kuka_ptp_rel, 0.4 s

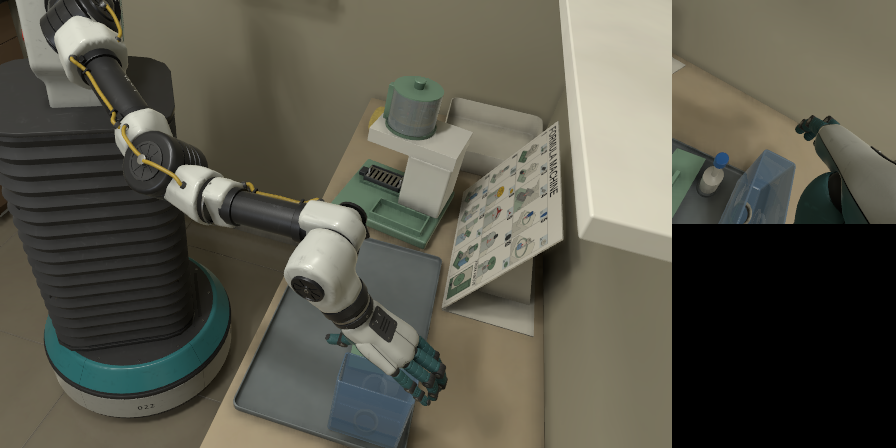R joints 44 64 43 54 -65 -5, 421 -779 952, 7 10 -99, 81 -59 0, 96, tips 14 -36 107, 21 129 108, 4 129 109, -13 127 107, -32 118 91. Torso joints 319. Base. Camera 158 -1181 1633, 27 69 -67, 96 -27 11

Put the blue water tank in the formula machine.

PTP_REL {A1 -0.09, A2 -1.05, A3 -1.80, A4 -0.48, A5 1.75, A6 -0.55}
SET_thumb({thumb_x 0.1, thumb_y 4.2, thumb_z 5.6})
SET_index({index_x 0.0, index_y -6.8, index_z 5.9})
SET_middle({middle_x 0.1, middle_y -5.2, middle_z 5.0})
SET_ring({ring_x -0.1, ring_y -3.2, ring_z 4.2})
SET_little({little_x 2.3, little_y -2.5, little_z 2.3})
